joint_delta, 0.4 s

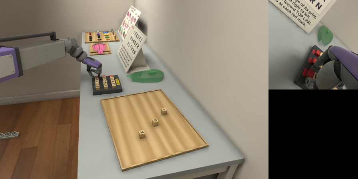R joints -43 79 257 -38 -67 76, 691 464 860, 1 -3 -100, 93 -37 2, 2, tips 15 32 122, 16 64 122, 7 33 72, -8 30 66, -17 31 58. Torso joints 696. Base. Camera 329 -473 1385, 47 70 -53, 83 -55 1

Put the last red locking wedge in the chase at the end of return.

R500500500500500500503t500497500i499503500m500500500r500500499l501500501 B500500500
